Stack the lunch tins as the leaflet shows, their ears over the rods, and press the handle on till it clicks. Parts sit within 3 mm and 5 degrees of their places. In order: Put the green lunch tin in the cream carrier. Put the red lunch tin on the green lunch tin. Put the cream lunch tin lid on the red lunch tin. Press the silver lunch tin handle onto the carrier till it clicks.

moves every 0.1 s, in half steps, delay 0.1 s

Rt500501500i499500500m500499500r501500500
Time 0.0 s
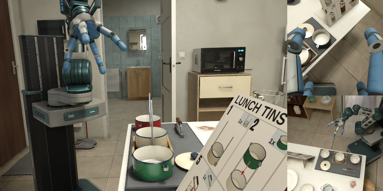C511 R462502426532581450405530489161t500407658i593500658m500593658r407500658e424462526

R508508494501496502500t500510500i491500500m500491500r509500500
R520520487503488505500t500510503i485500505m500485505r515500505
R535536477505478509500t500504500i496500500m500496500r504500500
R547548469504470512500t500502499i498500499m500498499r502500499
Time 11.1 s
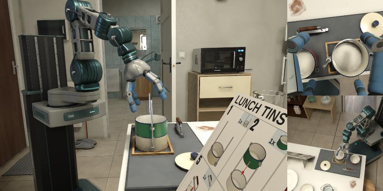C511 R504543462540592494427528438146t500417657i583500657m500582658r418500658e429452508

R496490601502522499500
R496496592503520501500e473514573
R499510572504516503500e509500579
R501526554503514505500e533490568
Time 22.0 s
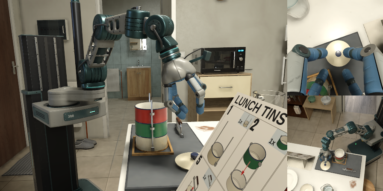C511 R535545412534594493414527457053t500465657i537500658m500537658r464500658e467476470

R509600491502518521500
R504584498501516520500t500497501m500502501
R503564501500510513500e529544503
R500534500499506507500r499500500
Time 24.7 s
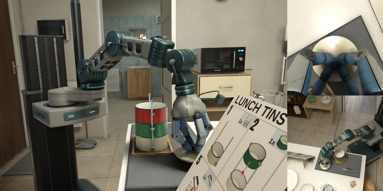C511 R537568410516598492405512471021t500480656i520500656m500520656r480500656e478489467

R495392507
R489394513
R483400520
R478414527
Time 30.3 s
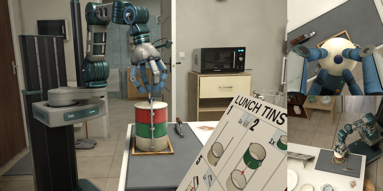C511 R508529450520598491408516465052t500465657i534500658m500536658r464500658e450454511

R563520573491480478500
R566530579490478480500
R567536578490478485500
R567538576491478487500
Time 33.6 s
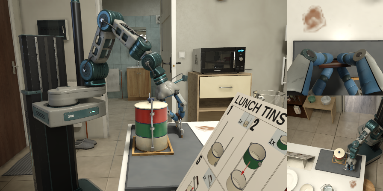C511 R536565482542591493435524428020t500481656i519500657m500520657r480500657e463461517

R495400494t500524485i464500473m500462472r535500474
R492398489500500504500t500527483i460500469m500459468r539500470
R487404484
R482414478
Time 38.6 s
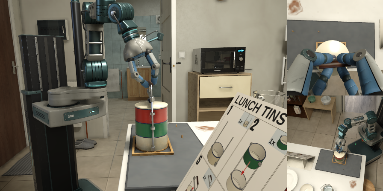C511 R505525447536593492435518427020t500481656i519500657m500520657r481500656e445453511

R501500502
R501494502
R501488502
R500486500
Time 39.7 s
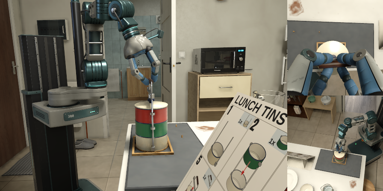C511 R505523447536593492435518426020t500481656i519500657m500520657r480500656e445453512

R500510500
R498510501i460499467m501459467r539499470
R500508500
R500508500
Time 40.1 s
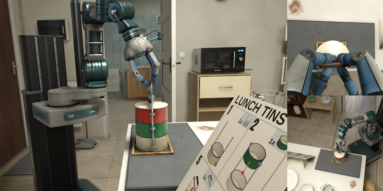C511 R505525447536593491435518426020t500481656i519500657m500520657r480500656e445453512

R500508500i460499468m501459468r539499470
Ri460499467m501459467r539499470
R501506502498500501500i460499467m501459467r539499470
Ri460499467m501459467r539499470
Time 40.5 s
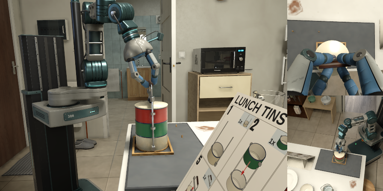C511 R505525447536593492435519427020t500481656i519500657m500520657r480500656e445453511

Ri460499467m501459467r539499470
Ri460499467m501459467r539499470
R501500502i460499467m501459467r539499470
R499494503i460499467m501459467r539499470
R501490502i460499467m501459467r539499470
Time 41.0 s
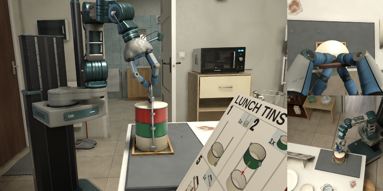C511 R505525447536593491435518427020t500481656i519500657m500520657r480500656e445453512

R500486500i460499467m501459467r539499470
R500488500i460499468m501459468r539499470
Ri460499468m501459468r539499470
Ri460499468m501459468r539499470
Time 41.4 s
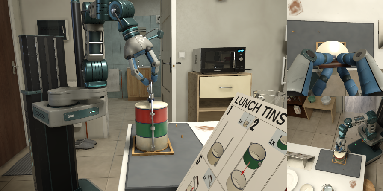C511 R505523448535593491435518426020t500481656i519500657m500520657r480500656e445453512

Ri460499468m501459468r539499470
Ri460499468m501459468r539499470
Rt500524486i460499467m501459467r539499470
R499500498499502498500i460499467m501459467r539499470
R501502497i460499467m501459467r539499470
R500506500i460499468m501459468r539499470
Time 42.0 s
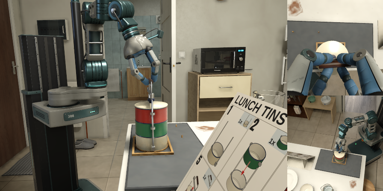C511 R505523447536593490434518427020t500481656i519500656m500520657r480500656e445453512

R500508500i460499468m501459468r539499470
R500508500i459499467m501459467r539499470
R500510500i459499467m502459467r539499470
R500510500i459499467m502459467r539498470
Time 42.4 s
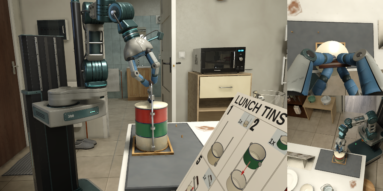C511 R505525447536593490434518427020t500481656i519500657m500520657r480500656e445453512

Ri460499467m502459467r539498470
Ri460498467m502459467r539498470
R500500500i459498467m502459467r539498470
Ri459498467m502459467r539498470
Ri459498467m502459467r539498470
R499506498i459498467m502459467r539498470
R497514499i459498467m502459467r539498470
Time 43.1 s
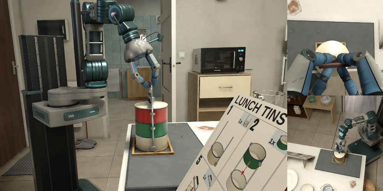C511 R505526447536593490434518427020t500481656i519500657m500520657r480500656e445453512

R498518501i459498467m502459467r539498470
R500518500i459498467m502459467r539498470
R500522500i459498467m502459467r539498470
R500526500t500527483i460500469m500459469
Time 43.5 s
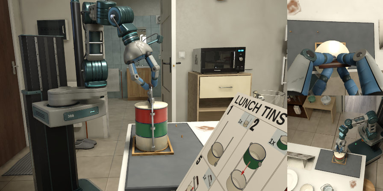C511 R505527447537592489434518427020t500481656i519500656m500520657r481500656e445453513

R500530500
R500530500
hold
hold
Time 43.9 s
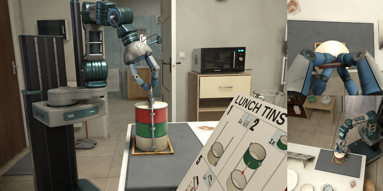C511 R505528447537592489435518427020t500481656i519500656m500520657r481500656e445453513

R502520499
R500512500
R500506500
R499500498
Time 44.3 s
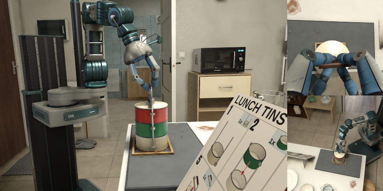C511 R505527447537592489434518427020t500481656i519500656m500520657r481500656e445453513

R499496498
R499494498
R500494500
hold
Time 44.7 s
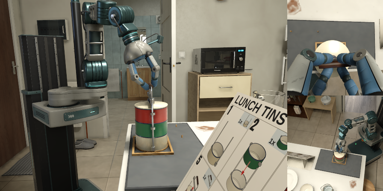C511 R505527447536593490434518427020t500481656i519500656m500520657r480500656e445453512

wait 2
R500498500
R500500500t500521488i468500479m500467479r531500480
R498500501t500507496i488500494m500488494r511500494
Rt500499500i501500500m500501500r499500500
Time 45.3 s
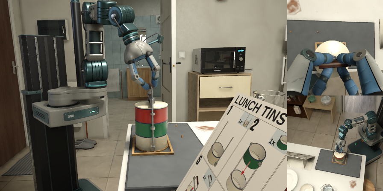C511 R505527447536593490434518427021t500481656i519500656m500520657r480500656e445453512

Rt500497500i503500500m500503500r497500500
Rt500495500i505500500m500504500r496500500
Rt500489501i512500500m500511500r490500500
Rt500488501i513500500m500512500r489500500
Rt500493501i508500500m500510500r490500500
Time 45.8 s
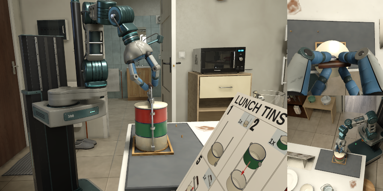C511 R505527447536593490434518427033t500474656i525500657m500526657r474500657e445453512

Rm500503500r497500500
Rt500501500i499500500m500499500
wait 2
R499498498t500493500i507500500m500507500r493500500
R494484501t500481500i519500500m500519500r481500500
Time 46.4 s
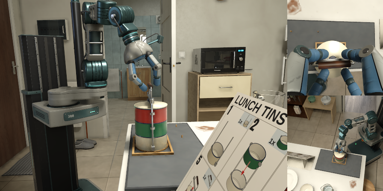C511 R505527447536593490434518427046t500468657i532500657m500533657r467500657e445453512

R488464504r482500500
R482444505t500488500r487500500
R479430504i506500500
R479428507
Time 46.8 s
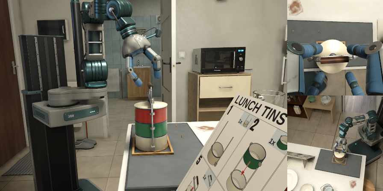C511 R503520448536593490434518427081t500450657i549500657m500550657r450500657e443453514

R480434506
R484450504
R488464502
R494480501
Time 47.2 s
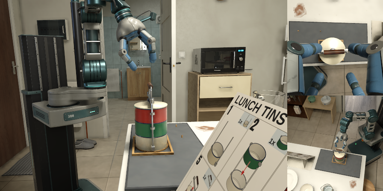C511 R499506449536593489434517427084t500449657i551500657m500551657r449500657e441452513

hold
hold
hold
hold
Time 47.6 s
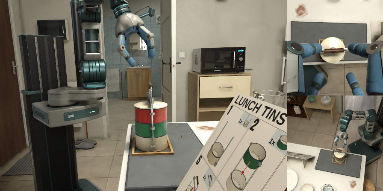C511 R498504449536593490434518427084t500449657i551500657m500551657r449500657e441452512

hold
hold
hold
hold
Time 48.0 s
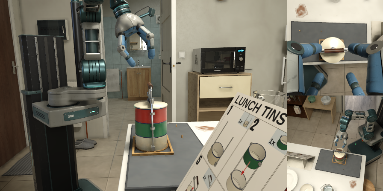C511 R498504449536593490434518427084t500449657i551500657m500551657r449500657e441452511

hold
hold
hold
hold
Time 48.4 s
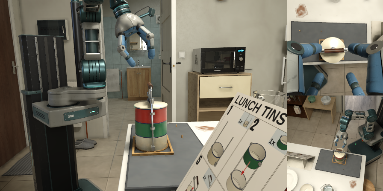C511 R498504449536593490434518427084t500449657i551500657m500551657r449500657e441452511

done
